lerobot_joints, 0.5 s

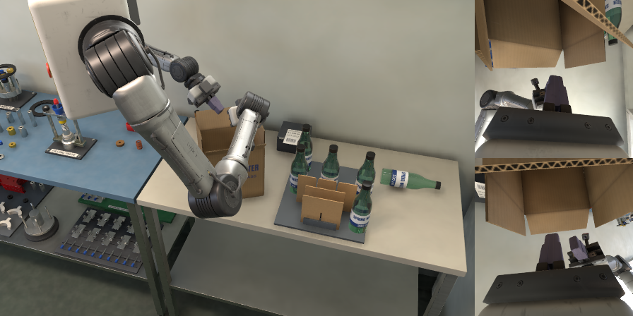R joints 20 16 -50 102 53 -65 141, 393 56 1193, 2 71 -70, -100 3 0, 0. L joints 3 49 -47 120 45 -30 149, 352 134 1193, 41 -71 -58, 91 33 24, 0. Torso joints 758. Base. Camera -27 -1029 2039, 27 71 -66, 93 -37 -3
{"right_j1.pos": 19.6, "right_j2.pos": 16.4, "right_j3.pos": -50.3, "right_j4.pos": 101.9, "right_j5.pos": 53.0, "right_j6.pos": -64.6, "right_j7.pos": 140.7, "right_grip.pos": 0, "left_j1.pos": 3.2, "left_j2.pos": 49.1, "left_j3.pos": -47.0, "left_j4.pos": 120.5, "left_j5.pos": 45.1, "left_j6.pos": -29.6, "left_j7.pos": 149.1, "left_grip.pos": 0, "t1.pos": 758.3, "forward.pos": 0.0, "left.pos": 0.0, "turn_left.pos": 0.0}

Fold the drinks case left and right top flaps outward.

{"right_j1.pos": 26.5, "right_j2.pos": 9.6, "right_j3.pos": -51.2, "right_j4.pos": 89.6, "right_j5.pos": 55.2, "right_j6.pos": -63.4, "right_j7.pos": 137.7, "right_grip.pos": 0, "left_j1.pos": -7.3, "left_j2.pos": 42.6, "left_j3.pos": -42.1, "left_j4.pos": 126.1, "left_j5.pos": 34.5, "left_j6.pos": -35.2, "left_j7.pos": 150.3, "left_grip.pos": 0, "t1.pos": 759.0, "forward.pos": 0.0, "left.pos": 0.0, "turn_left.pos": 0.0}
